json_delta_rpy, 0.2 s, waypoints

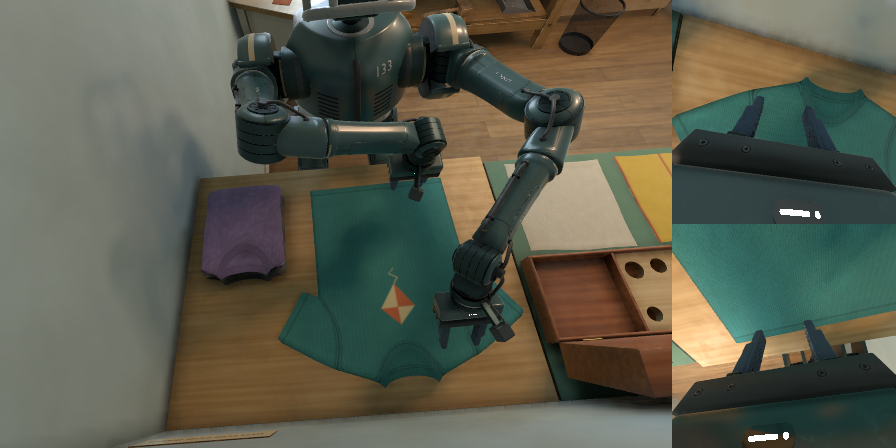R 291 108 878, -15 0 -99, -1 -100 0, 54. L 666 140 875, 49 0 -87, -2 -100 -1, 54. Base. Camera 711 -88 1566, -43 1 -90, 11 99 -4

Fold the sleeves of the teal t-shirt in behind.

{"right": {"position": {"x": -11.8, "y": 20.0, "z": -17.0}, "rotation": {"roll": 0.0, "pitch": 1.0, "yaw": 0.0}, "grip": 0.47}, "left": {"position": {"x": 8.9, "y": 0.1, "z": -17.0}, "rotation": {"roll": -0.5, "pitch": -0.5, "yaw": 0.0}, "grip": 0.47}, "base": {"forward": -0.2, "left": 0.0, "turn_left": 0.0}}
